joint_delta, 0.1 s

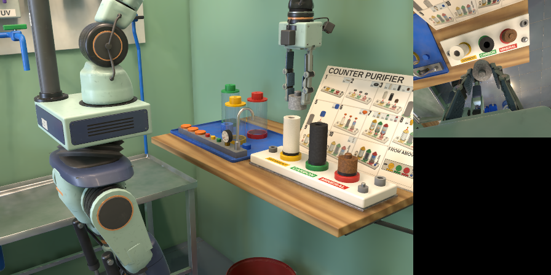R joints 9 29 -33 99 18 58 -49, 434 -279 241, -1 0 -100, 0 -100 0, 45. Torso joints 428. Base. Camera -385 -1095 479, 52 80 -29, 83 -56 -3

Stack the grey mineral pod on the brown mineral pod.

R559571504404532528457490
